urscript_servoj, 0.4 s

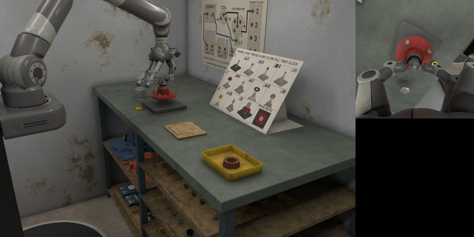R joints -37 38 -37 87 3 75 137, 651 127 127, -1 0 -100, -96 -29 1, 35, tips 0 -30 158, 30 124 158, 0 28 161, -30 121 160. Torso joints 659. Base. Camera -48 -1168 484, 48 80 -35, 85 -52 -1
servoj([-0.6497, 0.6680, -0.6412, 1.5122, 0.0595, 1.3093, 2.3962])
rq_move(197)
set_thumb([0.000, -0.030, 0.158])
set_index([0.030, 0.124, 0.158])
set_middle([0.000, 0.028, 0.161])
set_ring([-0.030, 0.121, 0.160])
set_torso([0.659])
set_base([0.000, 0.000, 0.0000])

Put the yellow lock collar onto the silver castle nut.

servoj([-0.6242, 0.5757, -0.5908, 1.4658, -0.0793, 1.4266, 2.1123])
set_thumb([0.000, -0.031, 0.158])
set_ring([-0.030, 0.125, 0.156])
